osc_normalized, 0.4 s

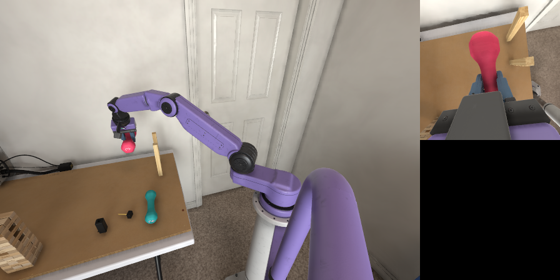R 713 -12 278, 27 -26 -93, -70 -72 0, 31. Camera 22 460 701, 40 -77 -50, -89 -46 0

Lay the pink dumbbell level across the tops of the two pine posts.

[-0.064, -0.540, 0.122, 0.000, 0.000, 0.000, 0.56]
